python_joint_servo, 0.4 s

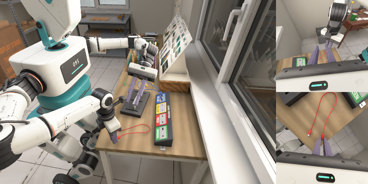R joints 108 51 -109 123 -84 75 21, 385 -182 37, 5 8 -100, 75 -66 -2, 11. L joints 89 28 -77 92 -57 58 -31, 450 -91 202, -12 -81 -57, -99 4 14, 28. Torso joints 223. Base. Camera 608 -595 657, -20 77 -61, 97 25 0
right.servo_j([1.881, 0.896, -1.904, 2.148, -1.474, 1.305, 0.370])
right.gripper.move(0.011)
left.servo_j([1.547, 0.496, -1.341, 1.608, -0.998, 1.008, -0.541])
left.gripper.move(0.028)
torso.move(0.223)
base.move(0.000, 0.000, 0.000)

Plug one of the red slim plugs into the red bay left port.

right.servo_j([1.855, 0.964, -1.862, 2.057, -1.436, 1.278, -0.035])
right.gripper.move(0.000)
left.servo_j([1.369, 0.325, -1.298, 1.415, -0.973, 1.034, -0.910])
